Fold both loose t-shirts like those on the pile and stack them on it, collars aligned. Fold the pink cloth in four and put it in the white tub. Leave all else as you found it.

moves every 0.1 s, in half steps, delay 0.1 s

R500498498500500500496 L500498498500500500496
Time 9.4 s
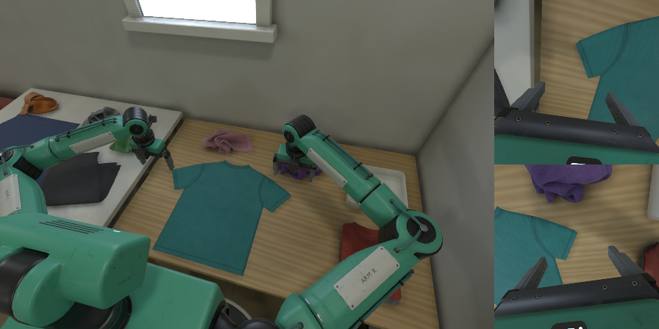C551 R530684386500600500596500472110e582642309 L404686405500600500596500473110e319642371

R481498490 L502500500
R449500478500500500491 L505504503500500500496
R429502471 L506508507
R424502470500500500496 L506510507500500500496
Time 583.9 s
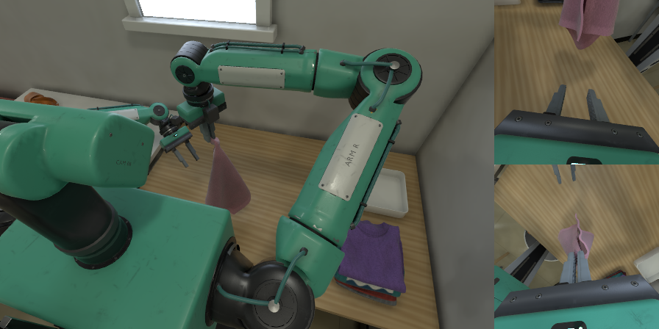C551 R468625376500600500572499569004e556570349 L438686406553564445428500431039e332626391

R501522498 L508506492
R501524498 L508508492
R501522498 L507508494
R501514498
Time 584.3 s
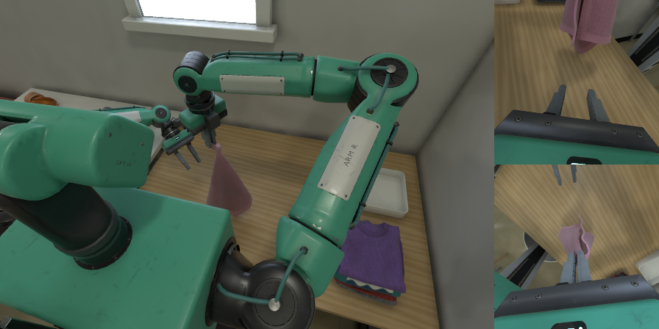C551 R467630376500600500572499569004e556573350 L439688405553564445428500431039e332627391

hold
L501498496
hold
L501498498
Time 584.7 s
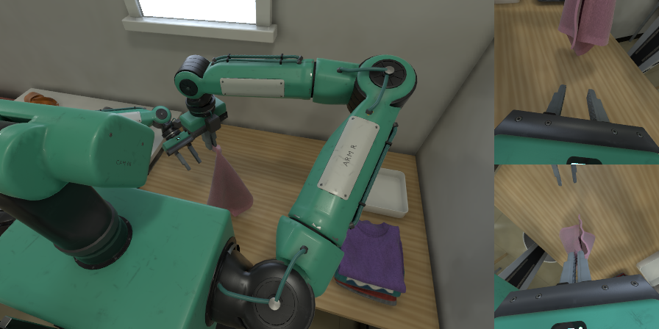C551 R467632376500600501572499569004e557574351 L440688405553564445428500431039e333628391

hold
R503498497 L502498500
L504498499
hold
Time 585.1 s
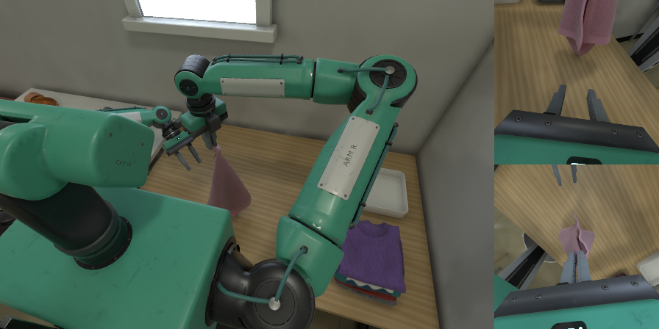C551 R468632376500600501572499569004e557574351 L440688405553564445428500431039e333628391

R503498497
hold
hold
R501498496
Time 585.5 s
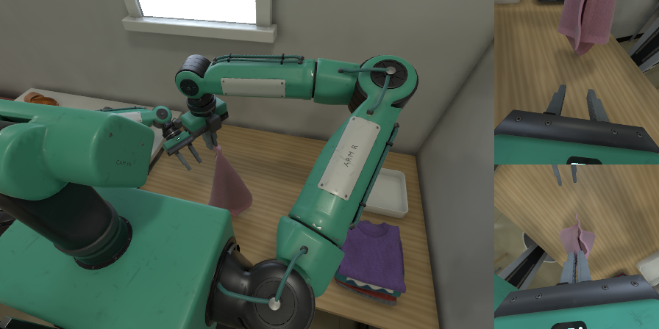C551 R468632376500600501572499569004e557574351 L440688405553564445428500431039e333628391

hold
hold
hold
hold
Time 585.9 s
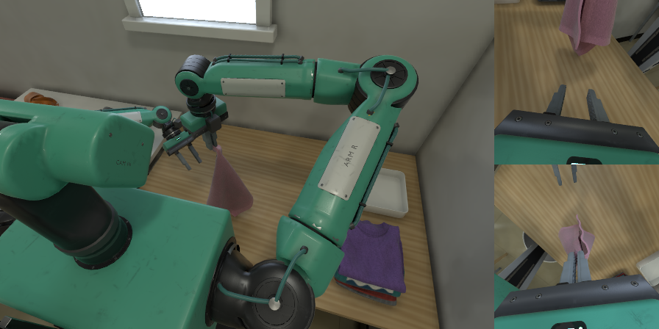C551 R468632376500600501572499569004e557574351 L440688405553564445428500431039e333628391

hold
hold
hold
hold
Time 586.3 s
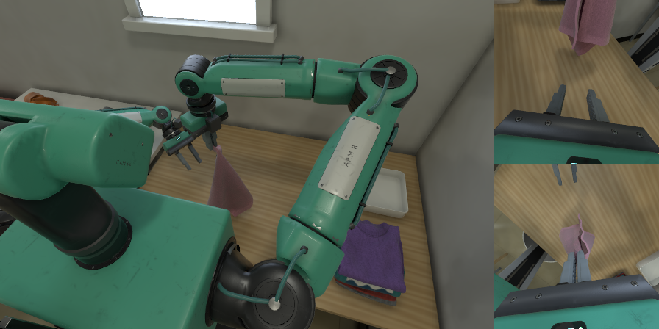C551 R468632376500600501572499569004e557574351 L440688405553564445428500431039e333628391

hold
hold
R501498498
hold
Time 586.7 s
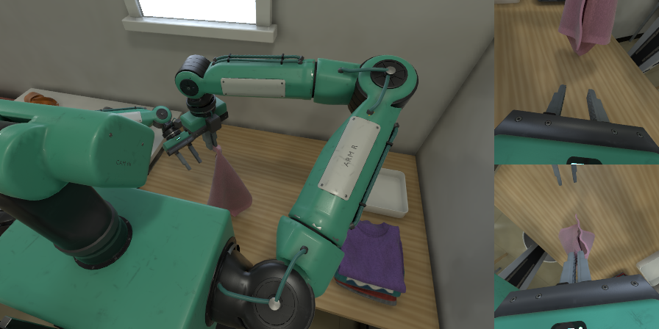C551 R468632376500600501572499569004e557574351 L440688405553564445428500431039e333628391

hold
hold
hold
hold
hold
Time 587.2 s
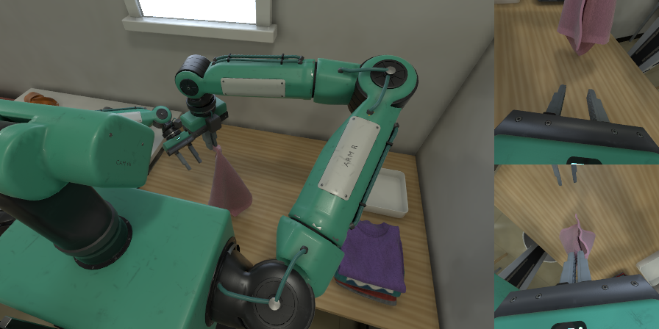C551 R468632376500600501572499569004e557574351 L440688405553564445428500431039e333628391

hold
hold
hold
hold
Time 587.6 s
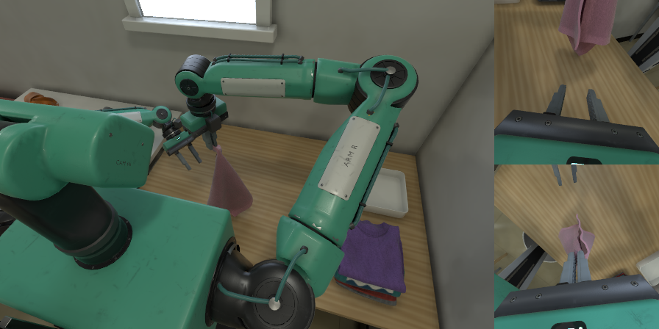C551 R468632376500600501572499569004e557574351 L440688405553564445428500431039e333628391

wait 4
L503492497
L507486496
L509484494
L511484493
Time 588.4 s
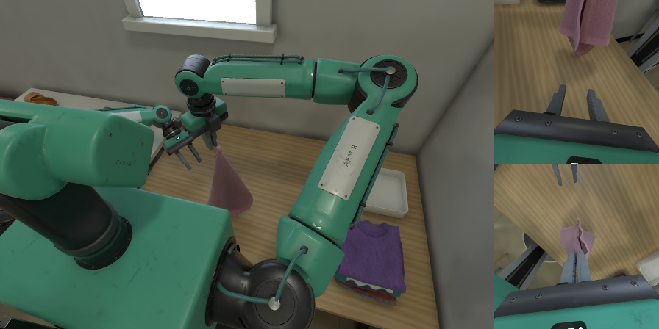C551 R468632376500600501572499569004e557574351 L440687405553564445428500431039e333627391

L511484493
L509486494
L509486494500498502500
L509486494
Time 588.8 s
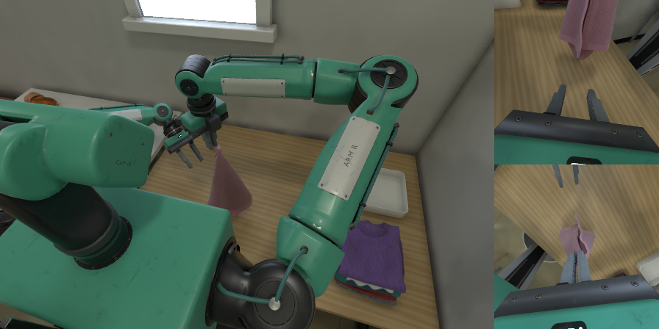C551 R468632376500600501572499569004e557574351 L442684404553564445428500431039e334627392

L505490497
hold
L501498498
hold
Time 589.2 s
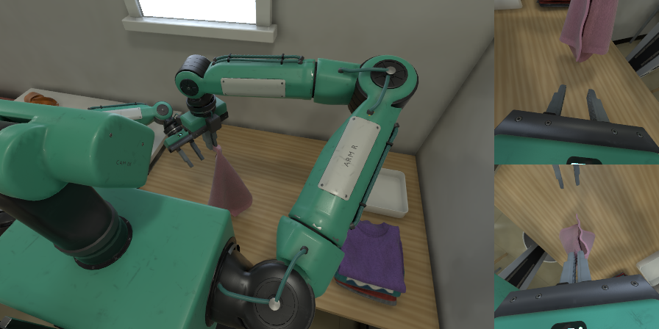C551 R468632376500600501572499569004e557574351 L443682403553565445428500430039e334626392

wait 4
L512500489
L523502478500498500497e512500507
L528502472e515500509
L526502473500498500500e515500509
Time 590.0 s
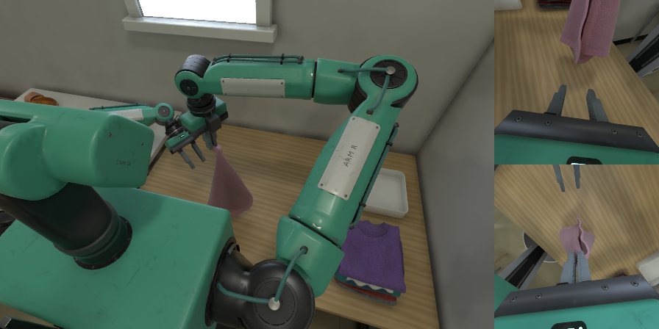C551 R468631376501600501572499569004e557574351 L446683401554565445429500430036e335626393

L526504473
L527504475500498500500
L527504475500496500500
L528504472
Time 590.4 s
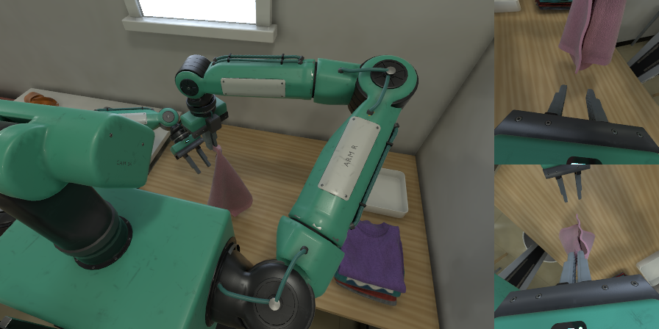C551 R468632376500600501572499569004e557574351 L451684396554564446430500429036e337626394

L528504472500498500500
L527502475500498500497
L527502475
L527504475500498500500
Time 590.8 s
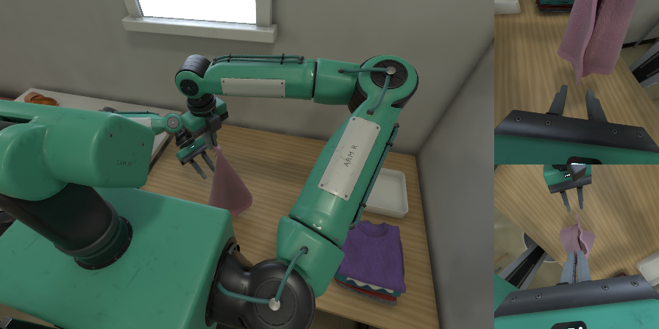C551 R468632376500600501572499569004e557574351 L457685391555564447431500428033e340628395

L527504475500496498500e521502509
L525504475
L516500483
hold
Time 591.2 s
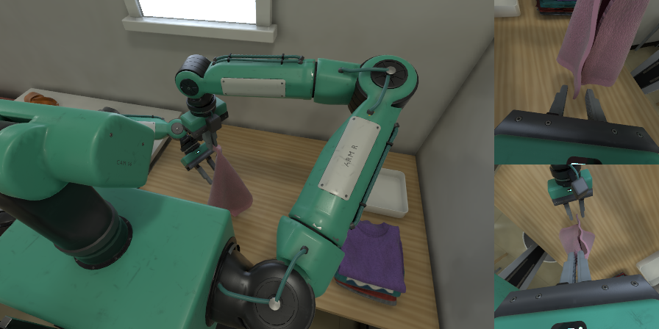C551 R468631376500600501572499569004e557574351 L463686386557564448432500426033e343628397

hold
hold
hold
L503498497495500495497
L505498497489498488496
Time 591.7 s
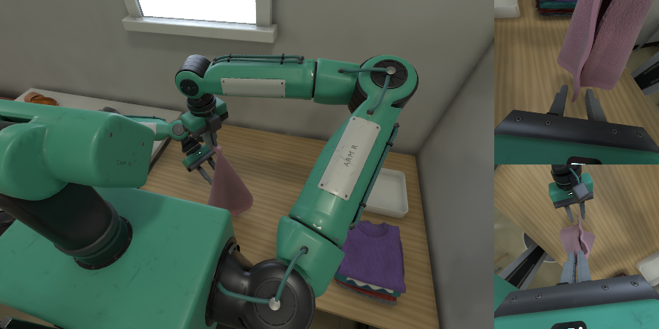C551 R468632376500600501572499569004e557574351 L463686385557564448432500426033e344628397

L505498497486498485500
L505496497485500483500
L507496496485500483500
L507496496488500485500
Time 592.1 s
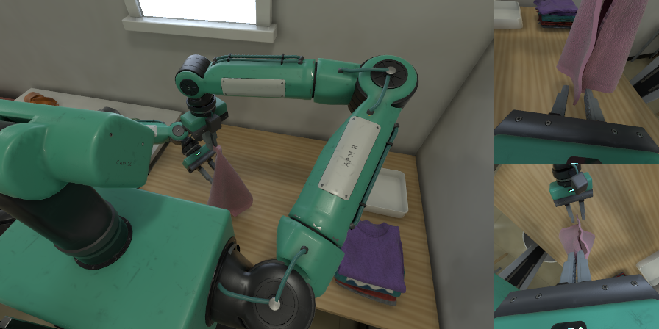C551 R468631376500600501572499569004e557574351 L464686385563552443433500426029e342635395

L503496497494500491500
L501498498497500497497
hold
L501500498500500500495
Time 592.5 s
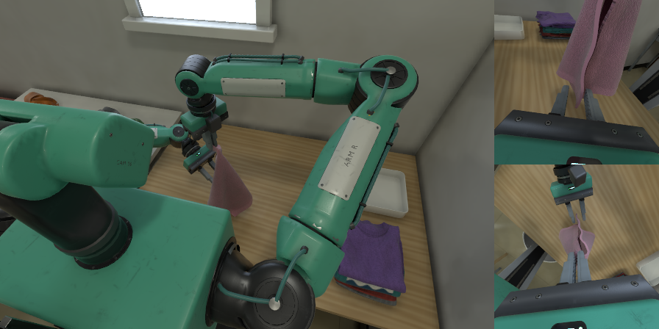C551 R468631376500600501572499569004e557574351 L465685385567544440433500426026e342640393

hold
L501498498500500500494
hold
L501498498500500500486
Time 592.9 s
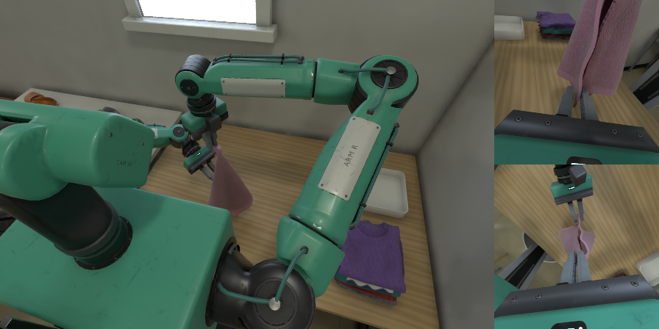C551 R468632376500600501572499569004e557574351 L465686385567544440433500426015e342640393

hold
hold
hold
hold
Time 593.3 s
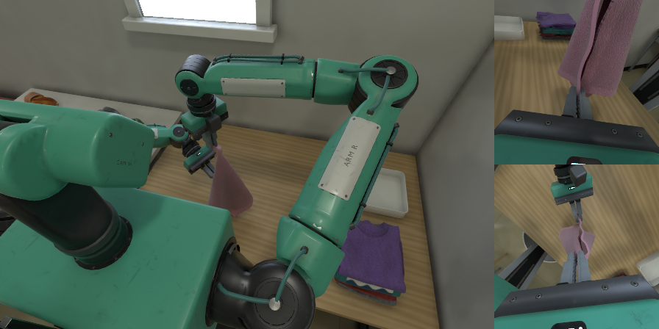C551 R468632376500600501572499569004e557574351 L465686385567544440433500426003e342640393

hold
hold
hold
hold
L499498496
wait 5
R506494500500496502500 L496492507503498505500
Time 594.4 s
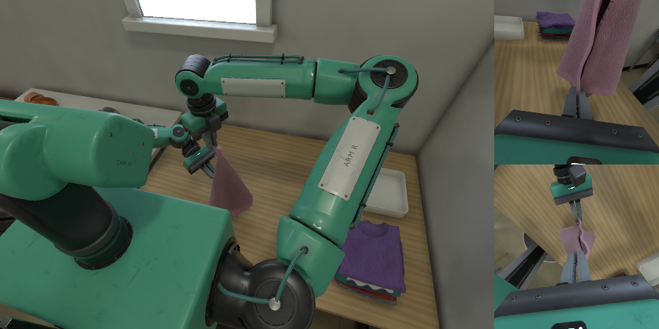C551 R468632376500600501572499569004e557574351 L465685385567544440433500426003e342640393

R511492503501494504500 L492486518506496509500
R516490506503494503500 L490478527507496511500e499462511
R518488508503492503500 L489474532507494513500
R523486511503492505500 L486470534508492516500
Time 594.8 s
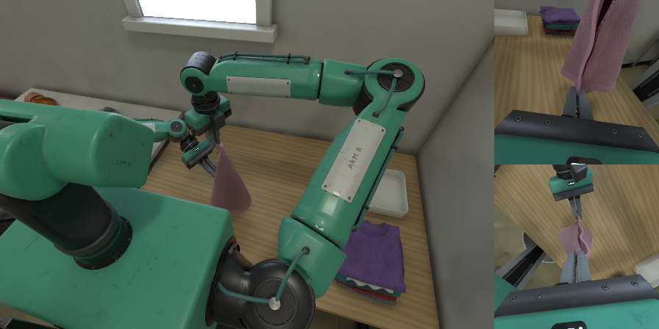C551 R470630377498600502570500572004e559574349 L463682389565550443435499424003e341635394

R524486513504490507500 L484466533509492518500
R526486512504490507500 L483462531511494518500
R526486512503490505500 L481460530511492518500
R528486514504488507500 L476458527511490520500
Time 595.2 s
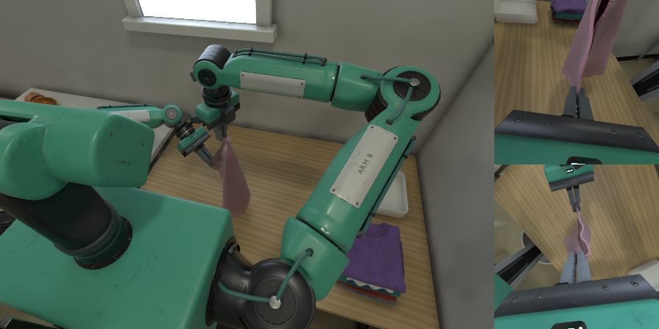C551 R476627380493600504565501576004e565577346 L460675397561562451439496420003e340625396

R529488515504488507500e530512480 L475456523512492522500e495440503
R531490517504488507500 L476454518512492524500
R531494517506488507500 L477454514512490524500
R531498517506486509500 L475456508512490524500
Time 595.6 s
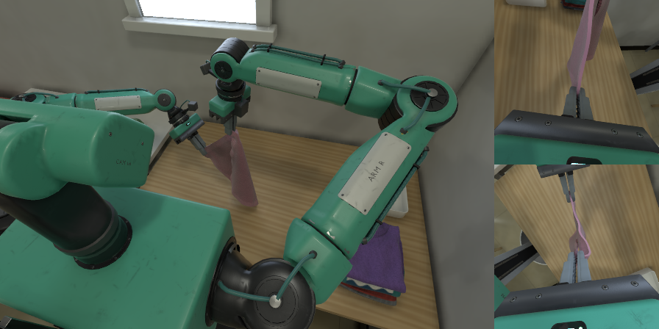C551 R482625384488599506557502582004e571579342 L454666402553575461446494416003e338613396

R533500516504486509500 L476456504514490523500
R533504516504488509500 L479458499514490523500
R531510517504488509500 L483460496512490524500e510444499
R531514517506486507500 L488464501512490524500
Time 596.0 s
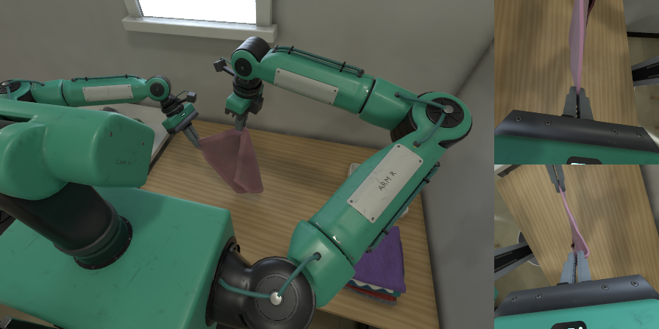C551 R489626388480598508549503587004e578585337 L450657403542586472454494412003e337602395

R531516517506486507500 L494466510512490524500
R531520517504488507500 L500470516512490524500
R531524517504488507500 L503472520512492522500
R529526515504488507500 L505476521513492519500
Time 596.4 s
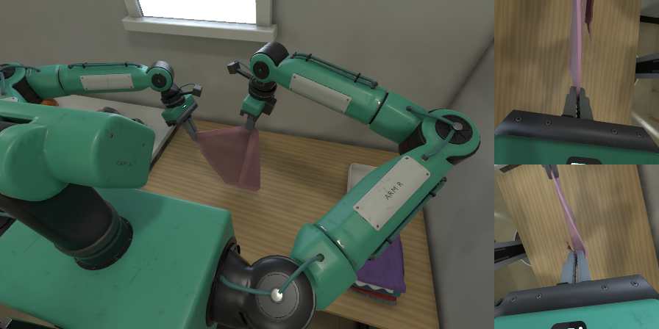C551 R496631392474596509541502591004e583591333 L449650406528594483461495408003e342591396

R526526514504490507500e518526483 L505478521511490520500
R524526513506490507500e513522486 L507480519511492520500
R524526513505490505500 L508482516511492518500
R521526511503492505500 L510486514510492514500
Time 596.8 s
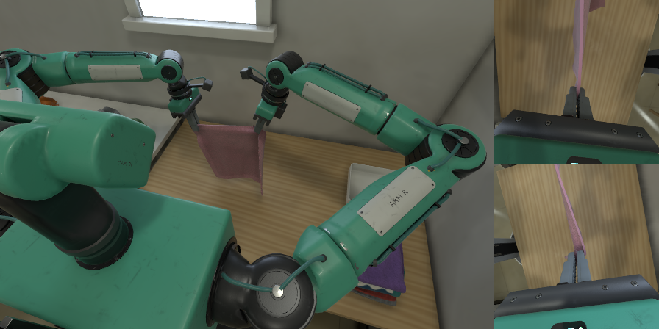C551 R501637396468594510533501594004e587597330 L450646411515598492467497406003e350583397

R519526510503492505500 L509488512508494515500
R516522506503494503500 L509490510507496513500
R514518505502494501500 L506492507506496509500e532480502
L501494504503496505500
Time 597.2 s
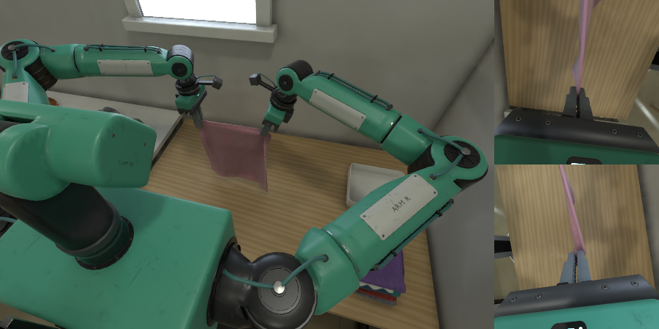C551 R505642398464593511528500596004e589602327 L453644413506600498471500404003e358578398

hold
hold
R500498498
hold
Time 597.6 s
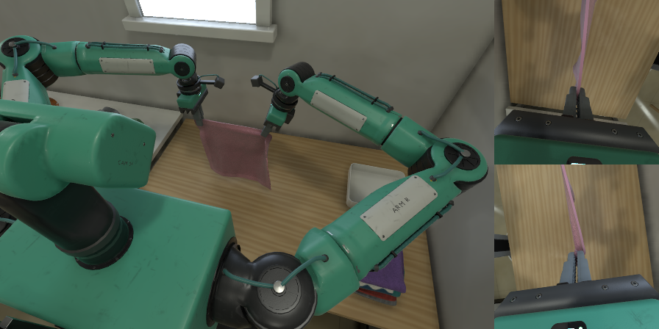C551 R506643399464593511527500596004e590603327 L453643414504600499473500404003e360576398

hold
hold
hold
hold
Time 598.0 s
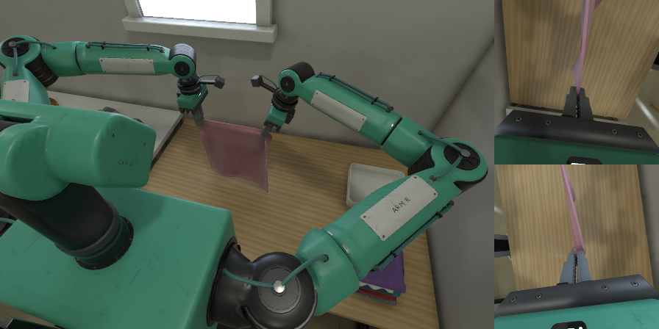C551 R506643399464593511527500596004e590603327 L453643414504600499473500404003e360576398

hold
hold
hold
hold
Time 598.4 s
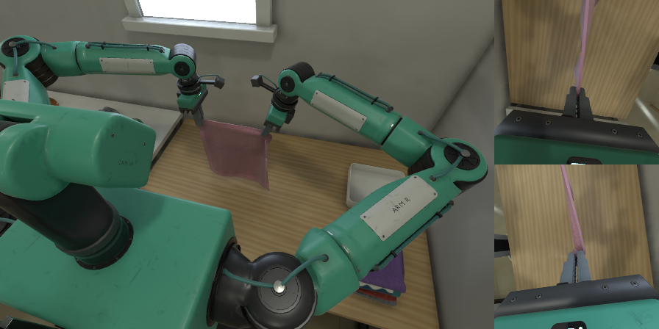C551 R506643399464593511527500596004e590603327 L453643414504600499473500404003e360576398

hold
hold
hold
hold
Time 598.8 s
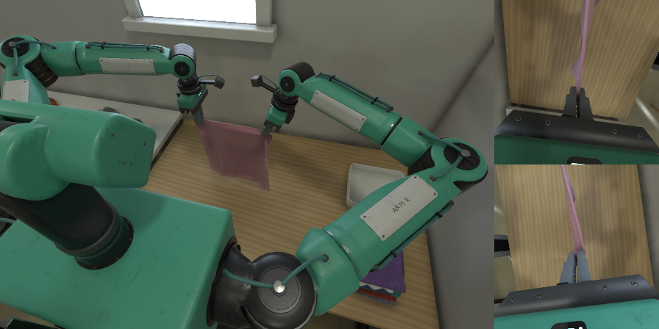C551 R506643399464593511527500596004e590603327 L453643414504600499473500404003e360576398

hold
hold
hold
hold
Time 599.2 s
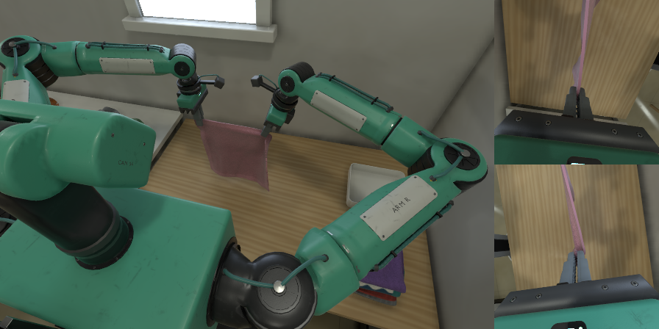C551 R506643399464593511527500596004e590603327 L453643414504600499473500404003e360576398

hold
hold
hold
R502498500 L498500500
R505504519 L505504521
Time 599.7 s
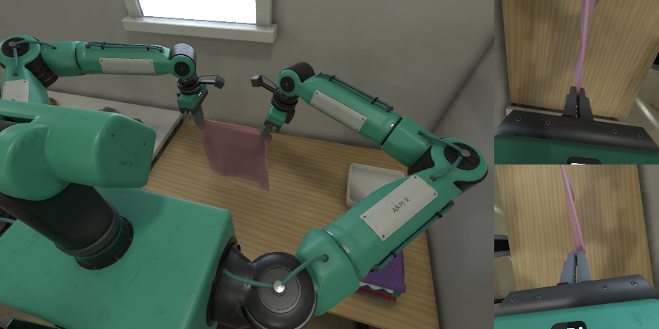C551 R506643399464593511527500596004e590603327 L453643414504600499473500404003e360576398

R510510541 L512510540
R512514547498502499500 L511516545500502500500
R509518537 L509518537
R505518521 L506520523
